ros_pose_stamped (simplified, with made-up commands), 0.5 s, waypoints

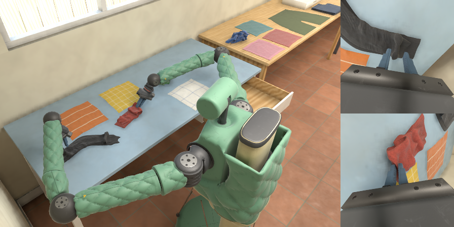R 727 -85 838, 19 61 -77, 23 74 64, 8. L 779 468 871, 0 0 -100, -7 100 0, 34. Base. Camera -353 895 2031, 48 -58 -66, -78 -63 -1
right_pose: {position: {x: 0.7272, y: -0.0852, z: 0.8378}, orientation: {x: 0.141, y: 0.931, z: 0.334, w: 0.052}}
right_gripper: {position: 0.0080}
left_pose: {position: {x: 0.7790, y: 0.4680, z: 0.8712}, orientation: {x: 0.034, y: -0.999, z: 0.001, w: 0.002}}
left_gripper: {position: 0.0336}
base: {forward: 0.0000, left: 0.0000, turn_left: 0.000}

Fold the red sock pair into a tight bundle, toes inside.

right_pose: {position: {x: 0.7266, y: -0.0623, z: 0.8737}, orientation: {x: 0.108, y: 0.972, z: 0.207, w: 0.027}}
right_gripper: {position: 0.0078}
left_pose: {position: {x: 0.7790, y: 0.4683, z: 0.8711}, orientation: {x: 0.034, y: -0.999, z: 0.001, w: 0.002}}
